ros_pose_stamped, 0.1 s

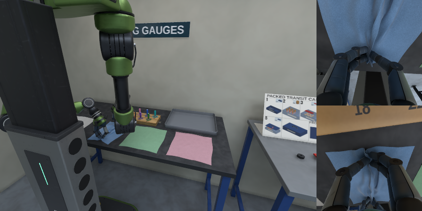R 426 38 7, 0 -2 -100, -3 -100 2, 0, tips 0 -7 144, 12 8 146, -12 7 146. L 234 52 6, 0 1 -100, -3 -100 -1, 0, tips 0 7 144, 12 -10 145, -12 -9 146. Base. Camera -465 -545 577, 89 26 -38, 28 -96 1
right_pose: {position: {x: 0.4258, y: 0.0376, z: 0.0068}, orientation: {x: 1.000, y: -0.014, z: 0.001, w: 0.012}}
right_gripper: {position: 0.0000}
right_thumb: {thumb_x: 0.0000, thumb_y: -0.0073, thumb_z: 0.1442}
right_index: {index_x: 0.0115, index_y: 0.0076, index_z: 0.1461}
right_middle: {middle_x: -0.0115, middle_y: 0.0072, middle_z: 0.1461}
left_pose: {position: {x: 0.2341, y: 0.0520, z: 0.0064}, orientation: {x: -1.000, y: 0.016, z: 0.001, w: 0.006}}
left_gripper: {position: 0.0002}
left_thumb: {thumb_x: 0.0000, thumb_y: 0.0074, thumb_z: 0.1439}
left_index: {index_x: 0.0115, index_y: -0.0105, index_z: 0.1452}
left_middle: {middle_x: -0.0115, middle_y: -0.0094, middle_z: 0.1458}
base: {forward: 0.0000, left: 0.0000, turn_left: 0.000}

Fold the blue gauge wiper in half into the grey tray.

right_pose: {position: {x: 0.4256, y: 0.0369, z: 0.0133}, orientation: {x: 1.000, y: -0.014, z: 0.001, w: 0.011}}
right_thumb: {thumb_x: 0.0000, thumb_y: -0.0037, thumb_z: 0.1432}
right_index: {index_x: 0.0115, index_y: 0.0046, index_z: 0.1446}
right_middle: {middle_x: -0.0115, middle_y: 0.0041, middle_z: 0.1448}
left_pose: {position: {x: 0.2340, y: 0.0508, z: 0.0132}, orientation: {x: -1.000, y: 0.015, z: 0.001, w: 0.005}}
left_gripper: {position: 0.0000}
left_thumb: {thumb_x: 0.0000, thumb_y: 0.0050, thumb_z: 0.1430}
left_index: {index_x: 0.0115, index_y: -0.0091, index_z: 0.1447}
left_middle: {middle_x: -0.0115, middle_y: -0.0052, middle_z: 0.1445}
base: {forward: -0.0001, left: 0.0000, turn_left: 0.000}
